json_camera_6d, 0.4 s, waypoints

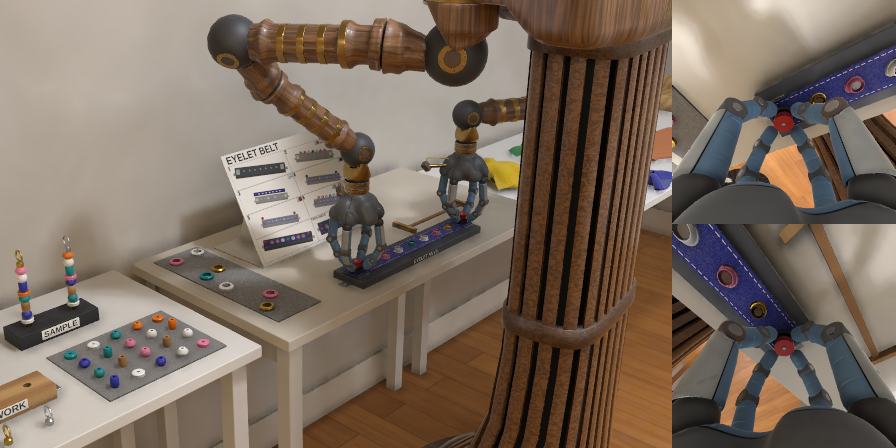R 351 -30 2449, -1 93 38, 58 -31 75, 36, tips 0 -28 179, 27 0 179, 0 28 179, -28 0 179. L 49 89 2146, 0 93 37, 41 -34 85, 35, tips 0 27 179, 28 1 179, 0 -28 179, -28 0 180. Base. Camera 942, 1 -93 -38
{"right": {"position": [0.351, -0.030, 2.449], "rotation": [-0.814, -0.224, 0.536, 0.581, -0.306, 0.754], "gripper": 0.036, "thumb": [0.000, -0.028, 0.179], "index": [0.027, 0.000, 0.179], "middle": [0.000, 0.028, 0.179], "ring": [-0.028, 0.000, 0.179]}, "left": {"position": [0.049, 0.089, 2.146], "rotation": [-0.913, -0.155, 0.378, 0.409, -0.340, 0.847], "gripper": 0.035, "thumb": [0.000, 0.027, 0.179], "index": [0.028, 0.001, 0.179], "middle": [0.000, -0.028, 0.179], "ring": [-0.028, 0.000, 0.180]}, "base": [0.000, 0.000, 0.000]}

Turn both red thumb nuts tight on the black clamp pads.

{"right": {"position": [0.350, -0.031, 2.448], "rotation": [-0.965, 0.090, -0.245, -0.261, -0.366, 0.893], "gripper": 0.036, "thumb": [0.000, -0.027, 0.179], "index": [0.028, 0.000, 0.179], "middle": [0.000, 0.028, 0.179], "ring": [-0.028, 0.000, 0.179]}, "left": {"position": [0.050, 0.089, 2.145], "rotation": [-0.894, 0.163, -0.417, -0.448, -0.342, 0.826], "gripper": 0.036, "thumb": [0.000, 0.028, 0.179], "index": [0.028, 0.001, 0.179], "middle": [0.000, -0.028, 0.179], "ring": [-0.028, 0.000, 0.179]}, "base": [0.000, 0.000, 0.000]}
